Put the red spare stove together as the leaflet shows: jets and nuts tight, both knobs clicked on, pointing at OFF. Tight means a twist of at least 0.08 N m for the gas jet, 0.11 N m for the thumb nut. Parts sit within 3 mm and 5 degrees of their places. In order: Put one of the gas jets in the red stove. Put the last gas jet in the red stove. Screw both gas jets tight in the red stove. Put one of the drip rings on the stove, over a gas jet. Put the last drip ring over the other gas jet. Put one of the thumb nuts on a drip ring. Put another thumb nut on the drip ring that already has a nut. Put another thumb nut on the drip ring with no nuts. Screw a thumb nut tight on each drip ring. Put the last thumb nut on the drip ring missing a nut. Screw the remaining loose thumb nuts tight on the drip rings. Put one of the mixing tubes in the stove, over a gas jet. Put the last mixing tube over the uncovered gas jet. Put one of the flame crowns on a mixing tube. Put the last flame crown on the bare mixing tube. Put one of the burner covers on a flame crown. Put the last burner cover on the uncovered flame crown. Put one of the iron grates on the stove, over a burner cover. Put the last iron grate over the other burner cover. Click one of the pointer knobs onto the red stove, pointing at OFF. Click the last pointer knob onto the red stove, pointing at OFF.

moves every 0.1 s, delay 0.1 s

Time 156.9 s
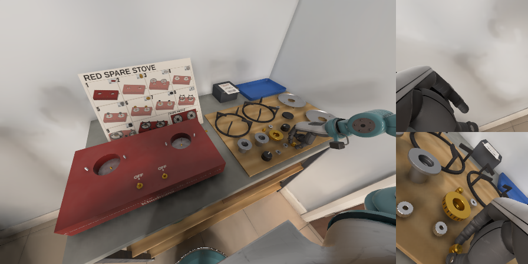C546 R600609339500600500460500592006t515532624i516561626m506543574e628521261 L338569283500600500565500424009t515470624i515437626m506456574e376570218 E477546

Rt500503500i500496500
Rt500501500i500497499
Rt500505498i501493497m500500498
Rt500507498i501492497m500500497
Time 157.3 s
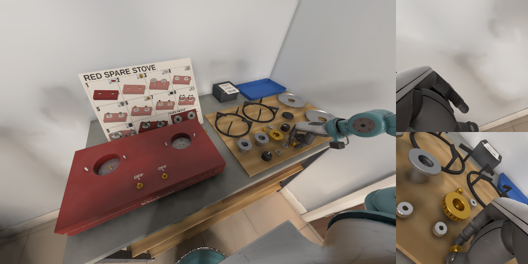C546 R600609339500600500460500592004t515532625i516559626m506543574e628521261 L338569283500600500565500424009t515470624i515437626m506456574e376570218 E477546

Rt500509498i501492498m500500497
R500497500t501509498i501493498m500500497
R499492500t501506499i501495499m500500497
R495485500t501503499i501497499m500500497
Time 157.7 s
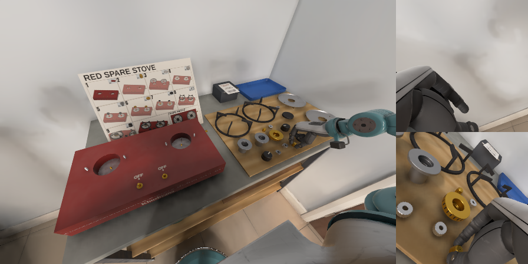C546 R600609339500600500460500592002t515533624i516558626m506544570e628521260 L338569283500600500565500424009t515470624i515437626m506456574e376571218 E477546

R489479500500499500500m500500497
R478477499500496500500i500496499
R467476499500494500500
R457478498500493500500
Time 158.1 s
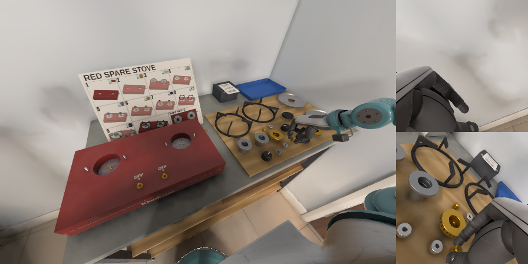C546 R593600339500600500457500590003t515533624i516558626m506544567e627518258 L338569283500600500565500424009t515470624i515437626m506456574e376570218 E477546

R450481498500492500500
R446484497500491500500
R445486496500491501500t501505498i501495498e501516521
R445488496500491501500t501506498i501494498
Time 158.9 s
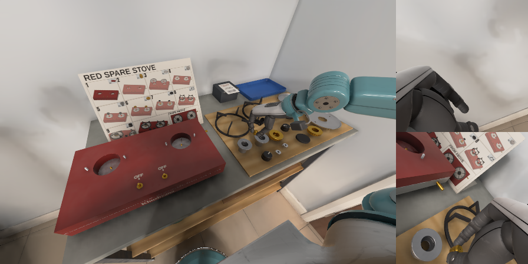C546 R549588336500600500436501577003t515534624i516558625m506545566e626529276 L338569283500600500565500424009t515470624i515437626m506456574e376570218 E477546

R444494493500491501500t501503500i501496499m500500499
R443494493500491500500m500500501
R443495492500490500500i500497499m500499503e452546550
R443496491500490500500e447533545
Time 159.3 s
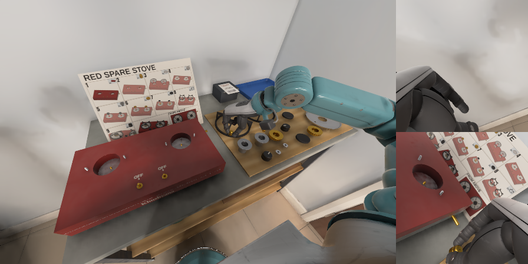C546 R525585333500600500426500567004t515533624i516558626m506544565e615552297 L338569283500600500565500424009t515470624i515437626m506456574e376570218 E477546

R444496490500490500500
R444496489500490500500
R444497488501490500500
R444498488501490500500
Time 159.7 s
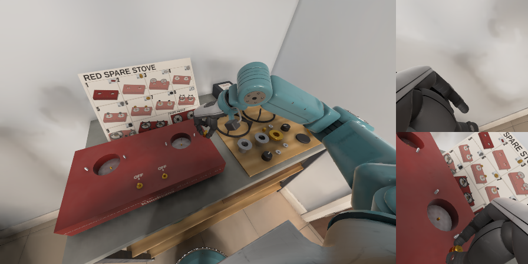C546 R502583329500600500417500556003t516533624i516558626m506544567e592563314 L338568282500600500565500424009t515470624i515437626m506456574e376570218 E477546

R444499488500490501500
R445499487500491501500
R445500486500491501500t501505499i501496499m500500501
R445500486500490501500i501495498
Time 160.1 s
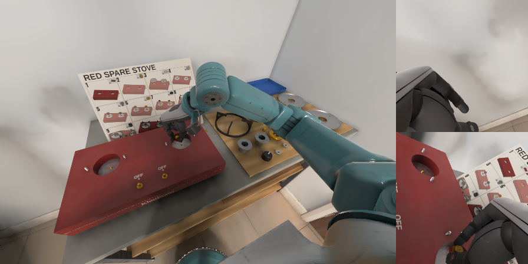C546 R478583323500600500410500544003t516533624i516558626m506544567e568567322 L338568282500600500565500424009t515470624i515437626m506456574e376570218 E477546

R445501485500490501500t500506498i501494498m500501499
R445501484500490501500t500507498i501493498m500501498
R446502484500490501500t500508498i501493498m500500497
R446504484500490501500m500500497
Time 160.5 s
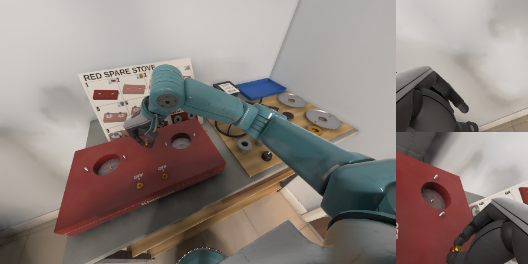C546 R455583317500600499405500530003t515534624i516558625m506544566e545566323 L338568282500600500565500424009t515470624i515437626m506456574e376570218 E477546

R446505483501490501500t501508498i501492498
R450506484501491501500e459491487
R458506486500492501500
R469506490500494501500
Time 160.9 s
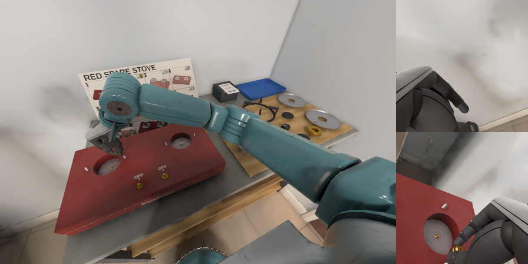C546 R433586310501600500401501517002t515534624i516558626m506544563e526563318 L338569283500600500565500424009t515470624i515437626m506456574e376571218 E477546

R479505493500496501500e484496493
R488503497t501506498i501493498m500501500e493495498
R496501499t501504499i500496499m500500501
Rt501503499m500500502
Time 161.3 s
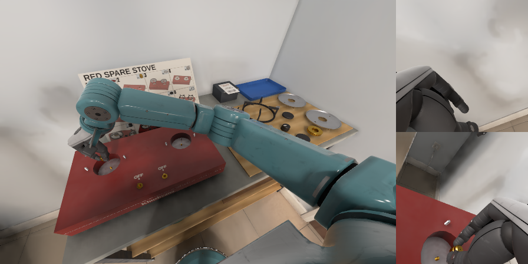C546 R425587307500600500401500512003t515534624i516558626m506545563e518561315 L338569283500600500565500424009t515470624i515437626m506456574e376570218 E477546

Rm500499503
Rm500500503
R500502500
R500507500e503499502
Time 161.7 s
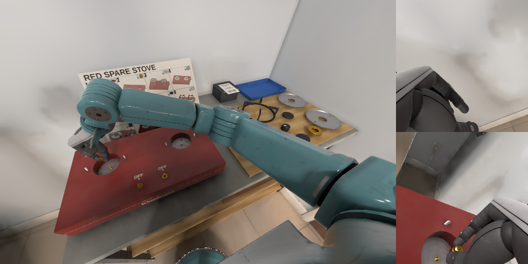C546 R426587307500600500401500512003t516533624i516558626m507544566e518561315 L338569283500600500565500424009t515470624i515437626m506456574e376570218 E477546

R499513500499500501500e505498503
R499516500e505502502
R500517500
R500517500
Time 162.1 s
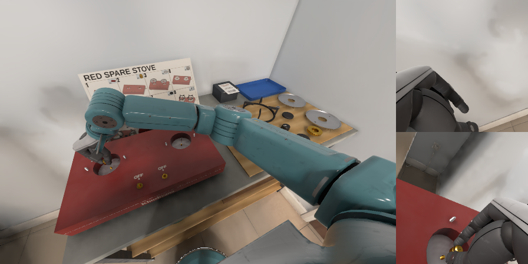C546 R425593307499600499401499512003t516533624i516558626m507544567e519561316 L338569283500600500565500424009t515470624i515437626m506456574e376570218 E477546

R500514500
R500511500
R500508500
R500505500
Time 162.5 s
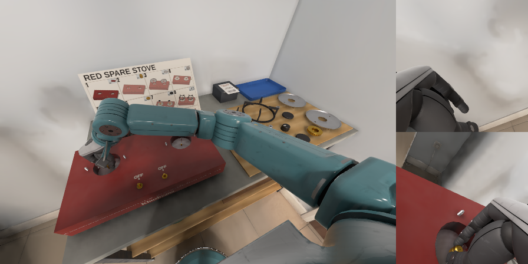C546 R425598307499600499401499512003t516533624i516558626m507544567e520564315 L338569283500600500565500424009t515470624i515437626m506456574e376571218 E477546

R500503500
hold
hold
R500502500t500505498i501495498m500499501
R500503500500503500500t499506498i501494498
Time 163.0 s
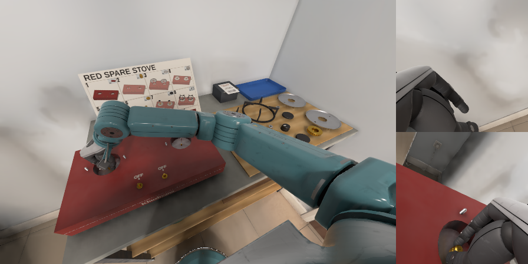C546 R425599307499600499401499512003t516533624i516558626m507544567e520565315 L338569283500600500565500424009t515470624i515437626m506456574e376570218 E477546

R500503501500521500500t499507498i501493498m500500499
R500502501499540500500t500509498i501492498m500501498e491488499
R500502501499552500500t501510498i502490497m500500497e481469499
R500502502500557500500t502511497i502489496m500500497e470462491
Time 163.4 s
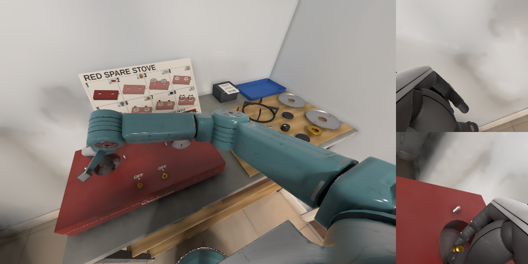C546 R425600307498600498412499548002t515534624i516557626m507544566e519564314 L338569283500600500565500424009t515470624i515437626m506456574e376571218 E477546

R501502502501558500500t502512496i502488495
R501501502501557499500i502488495m500501498e460493468
R501501501500539499500t501513496i501488496
R502501500501517499500
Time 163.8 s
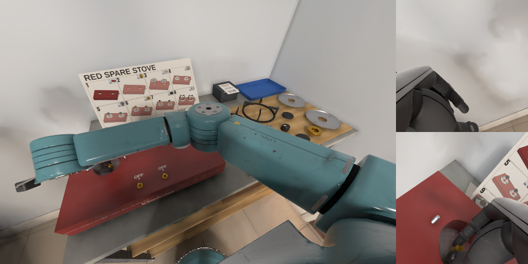C546 R425600308498600500473499596002t516534624i517556625m507545563e505554307 L338569283500600500565500424009t515470624i515437626m506456574e376570218 E477546

R502501500
R502501500500500500500
hold
hold
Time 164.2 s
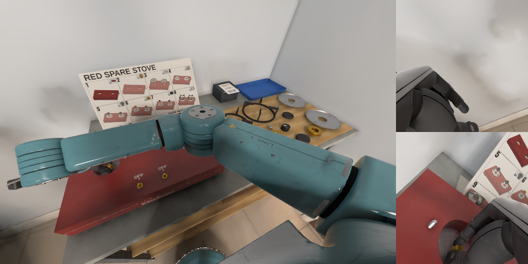C546 R425600308498600501480499598002t517534624i516557626m507545563e502554304 L338569283500600500565500424009t515470624i515437626m506456574e376570218 E477546

R501500501t499507498i501492498
Rt500501500i500499500
Rt500499500i500501500
Rt500499500i500502500
Rt500499500i500502500
R500499500t500498500i500503500
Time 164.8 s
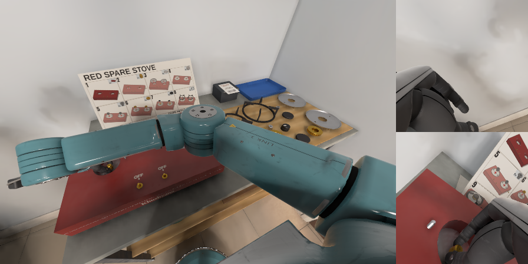C546 R425600308498600501480499598005t517532625i516559626m507545563e502554304 L338569283500600500565500424009t515470624i515437626m506456574e376570218 E477546

R500494500t499495499i499506499m500499503e499493501
R500488500t498495499m500498504e499486502
R500480499500500500500t498497500m500499507e499477503
R503474500t499501500i500501500e500471504
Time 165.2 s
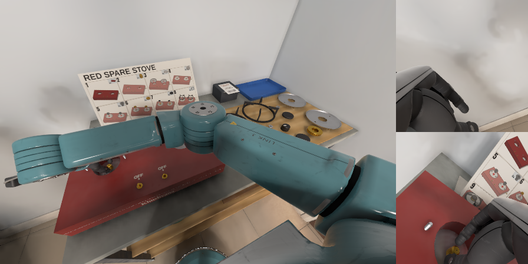C546 R425597308498600501480499598011t516528624i515564625m507544565e502551304 L338569283500600500565500424009t515470624i515437626m506456574e376570218 E477546

R515472505500502500500e511473512
R529475511500504500500t500502500m500500502e522473520
R541480515499504500500m500500502e530476525
R547485517499505499500e538476526
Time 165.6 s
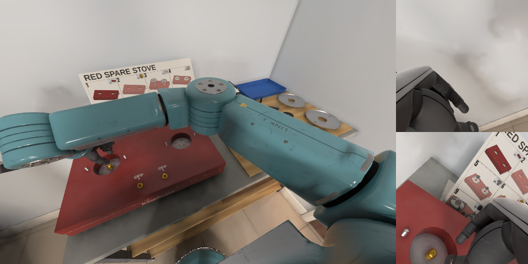C546 R431587310498600501483498598011t516528624i515565625m507544570e506540309 L338569283500600500565500424009t515470624i515437626m506456574e376571218 E477546

R551490518499506499500m499500502e541480524
R552493518500506499500m499500502e544478521
R552496518500506499500m500500502e544484518
R552497518499506499500e544489515
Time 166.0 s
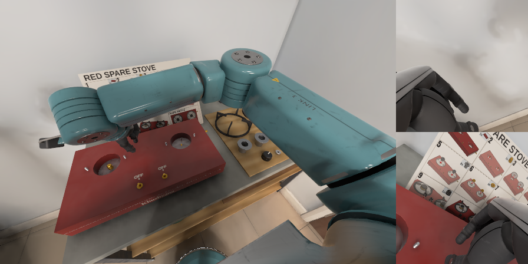C546 R452582317498600501490499600010t516529624i515565625m506543573e523531319 L338569283500600500565500424009t515470624i515437626m506456574e376571218 E477546

R552498519499506499500e547487512
R552499519499505499500e547487508
R551500518500505499500e548493506
R551501518500506499500e549499504
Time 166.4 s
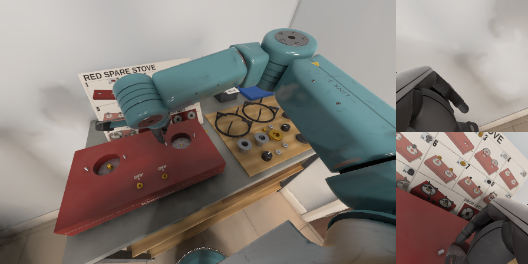C546 R474580325498600501498499600010t516529624i515565625m507543574e543525325 L338568282500600500565500424009t515470624i515437626m506456574e376570218 E477546

R552502518499506499500e551502501
R552503518499506499500e553504498
R551503518500506499500e551504494
R551503518500506499500
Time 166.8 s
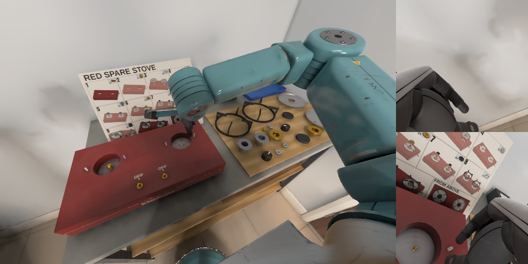C546 R495581332499600500507500600010t516529624i515565625m507543574e565526325 L338569283500600500565500424009t515470624i515437626m506456574e376571218 E477546

R551504518500506499500
R551506518500506500500
R551506519500506500500
R551506518500506499500
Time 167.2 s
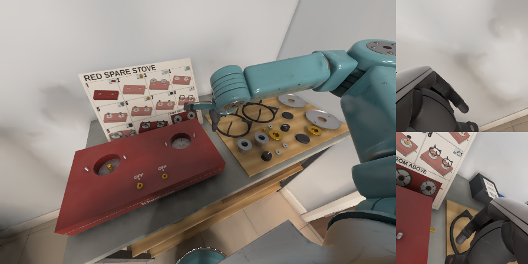C546 R517583340499600501515500599010t516529624i515565625m507543574e587530320 L338569283500600500565500424009t515470624i515437626m506456574e376571218 E477546

R551507518500505499500
R551508518500505500500
R551509518500506500500
R551510518500506499500
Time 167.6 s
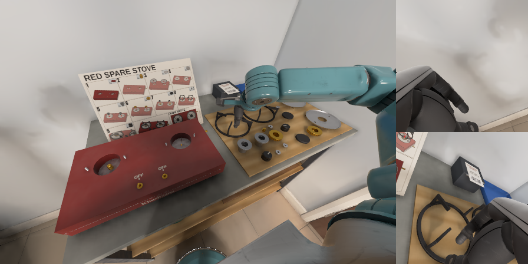C546 R538586348499600500523500597010t516529624i515565625m507543574e605535308 L338569283500600500565500424009t515470624i515437626m506456574e376571218 E477546

R550511518500506499500
R550513518500506500500
R549516517500506500500
R547518516500505499500
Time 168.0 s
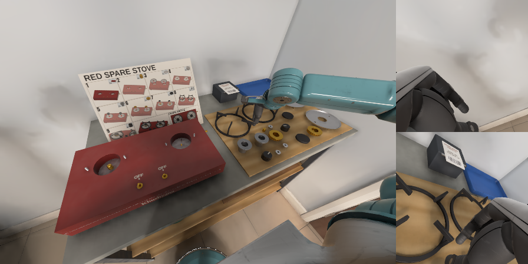C546 R559591355499600500531500595010t516529624i515565625m507543574e617540296 L338569283500600500565500424009t515470624i515437626m506456574e376571218 E477546

R537516513500504499500
R526513510501503500500
R514508505
hold
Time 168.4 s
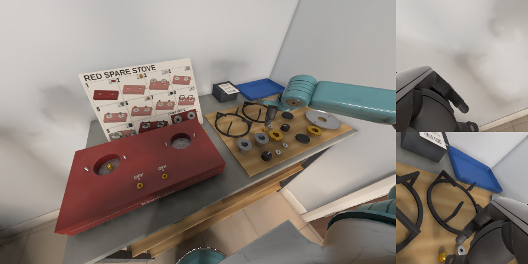C546 R575598361500600500537500593010t516529624i515565625m507543574e621542289 L338569283500600500565500424009t515470624i515437626m506456574e376571218 E477546

hold
hold
hold
R499509501t500498500i500501500
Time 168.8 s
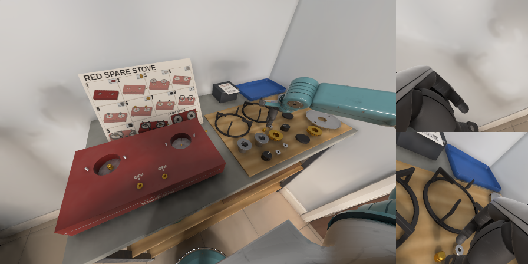C546 R577598361500600500537500593010t516529624i515565625m507543574e622542288 L338569283500600500565500424009t515470624i515437626m506456574e376571218 E477546

R499519501
R500524500
R500522500
R499516500
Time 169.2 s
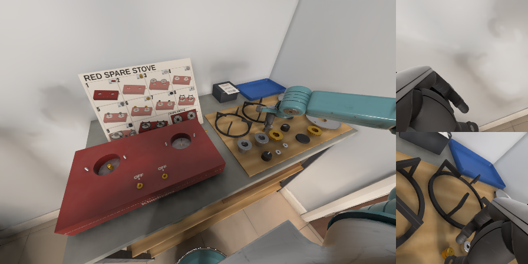C546 R577606361500600500537500593013t515527624i515566625m507543574e621543289 L338569283500600500565500424009t515470624i515437626m506456574e376571218 E477546

R499509500
R500504500
hold
hold
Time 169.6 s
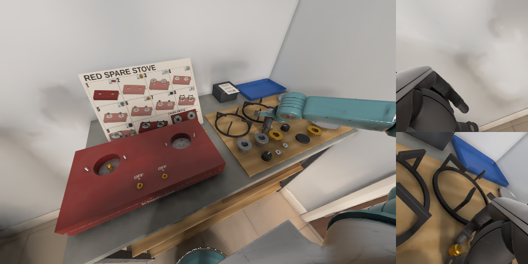C546 R576609361500600500537500593013t515527624i515566625m507543574e621543290 L338569283500600500565500424009t515470624i515437626m506456574e376571218 E477546

hold
Rt500505500i500496500
hold
Ri500496500
Rt499504500i500495500
hold
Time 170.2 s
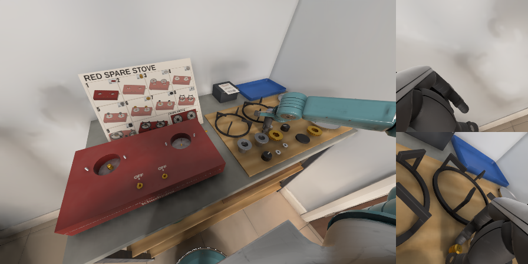C546 R576609361500600500537500593006t515532624i516562625m507543574e621543290 L338569283500600500565500424009t515470624i515437626m506456574e376571218 E477546

Rt500504500i501495500
Rt500501499i500498499
Rt501505498i501494498m500500498
R500497500t501506498i501494498m500500497 L507501502500498500500
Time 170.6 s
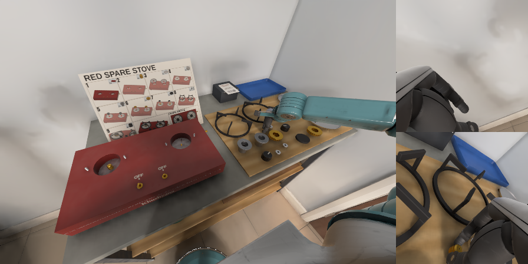C546 R576609362500600500537500593004t515533624i516559626m507543574e621543290 L338569283500600500565500424009t515470624i515437626m506456574e376571218 E477546

R500491500t501507498i501494498m500500497 L518504505500494500500e500504498
R499482500500499500500i501494498m500500497 L532506509500491500500e499501493
R497474499499497500500m500500497 L543508512500488500500e497496493
R487469496500491500500m500500497 L550508514500486499500e497493498
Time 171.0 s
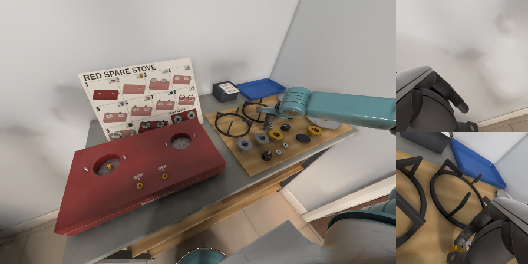C546 R576604361500600500536500593003t515533624i516558625m507544570e621543289 L348570285499600500572501430009t515470624i515437626m506456574e376571216 E477546

R474469491500481500500t501507498i501494498m500500497 L552509515500486499500e497491507
R462471488500473500500m500500497 L550508515500486499500e498489514
R456477486500468500500m500500497 L547508514501487499500e498485517
R452482485500466500500 L546507514501488499500e494470516
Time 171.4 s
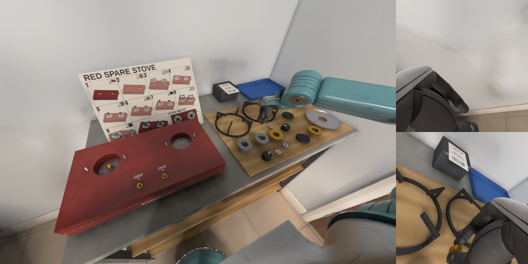C546 R564591357500600500507500600003t515534624i516558625m507544566e622542288 L369574291499600500584500446009t515470624i515437626m506456574e375568219 E477546

R451486485500464500500m500500497 L545507513500488499500e493457518
R449489485499463500500 L545508513500487499500e497452524
R447491484499461501500 L547508513500486498500e504451532
R444493483499459501500m500501499e483490523 L549508514500486498500e511453539
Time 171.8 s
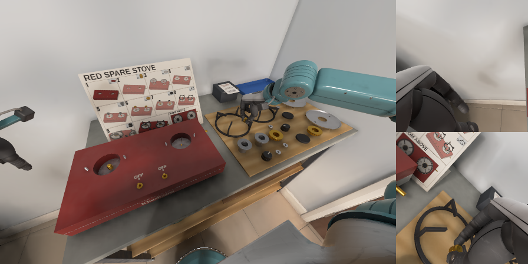C546 R543586351501600500456500590003t515534624i516558625m507544563e619540293 L388577297499600500593501463009t515470624i515437626m506456574e373553227 E477546

R442495482500458501500e477488528 L550508514500485499500e520458545
R441496482500458501500e471489531 L550509514500485500500e527464547
R441499482499457501500e465492534 L551509514500485500500e533472547
R441501482499457501500e458494535 L550509514500486499500e538477545
